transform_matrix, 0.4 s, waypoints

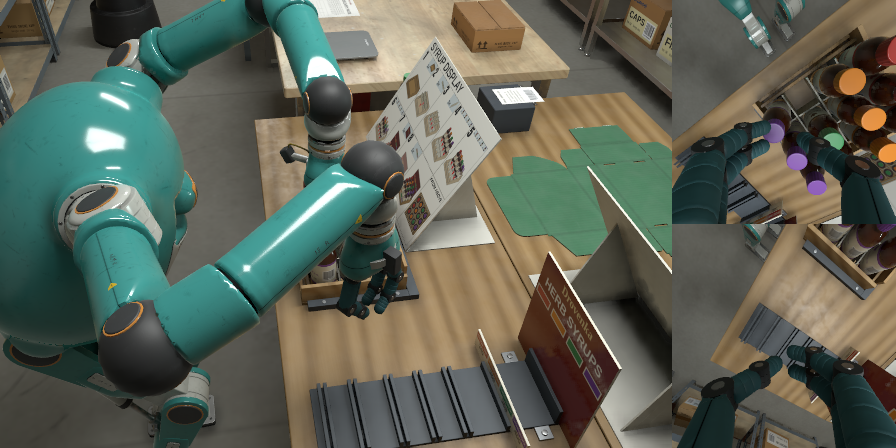R 433 -389 219, 3 1 -100, 80 60 3, 4, tips 0 -10 143, 12 11 145, -12 12 145. L 410 -141 163, -2 -3 -100, 63 78 -4, 28, tips 0 22 144, 12 -22 146, -12 -23 146. Base. Camera 291 -908 856, 13 73 -67, 99 -17 1
right matrix: -0.604 0.797 0.034 0.433 0.797 0.604 0.005 -0.389 -0.016 0.030 -0.999 0.219; gripper: 0.004; thumb: 0.000 -0.010 0.143; index: 0.012 0.011 0.145; middle: -0.012 0.012 0.145
left matrix: -0.780 0.626 -0.024 0.410 0.626 0.779 -0.033 -0.141 -0.002 -0.041 -0.999 0.163; gripper: 0.028; thumb: 0.000 0.022 0.144; index: 0.012 -0.022 0.146; middle: -0.012 -0.023 0.146
base: 0.000 0.000 0.000

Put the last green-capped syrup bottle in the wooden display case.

right matrix: -0.198 0.978 0.071 0.554 0.980 0.198 0.008 -0.380 -0.006 0.071 -0.997 0.246; gripper: 0.014; thumb: 0.000 -0.016 0.146; index: 0.012 0.015 0.147; middle: -0.012 0.015 0.147
left matrix: -0.705 0.709 -0.019 0.446 0.710 0.704 -0.030 -0.010 -0.008 -0.035 -0.999 0.171; gripper: 0.036; thumb: 0.000 0.028 0.145; index: 0.012 -0.026 0.147; middle: -0.012 -0.026 0.147
